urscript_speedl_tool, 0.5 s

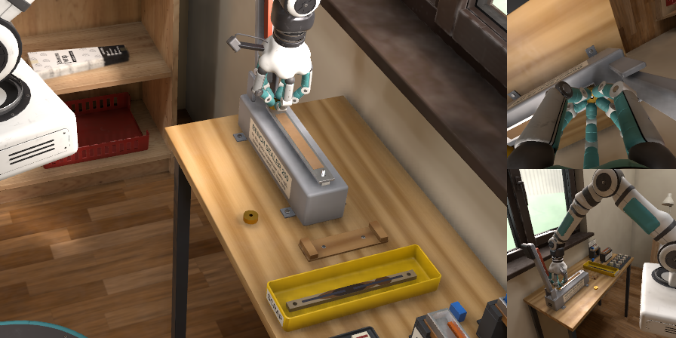R 116 936 1363, -5 99 12, 86 -2 52, 14, tips 0 -14 143, 16 -6 145, 10 12 145, -9 12 144, -15 -5 144. Base. Camera 1051, 5 63 77, 100 -7 0

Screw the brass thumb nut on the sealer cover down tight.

speedl(in_tool([0.001, 0.000, 0.000, 0.00, 0.00, -0.27]), a=5)
rq_move(193)
set_thumb([0.000, -0.032, 0.013])
set_index([0.042, -0.012, 0.017])
set_middle([0.026, 0.037, 0.018])
set_ring([-0.027, 0.036, 0.017])
set_little([-0.043, -0.014, 0.019])
set_base([0.000, 0.000, 0.000])
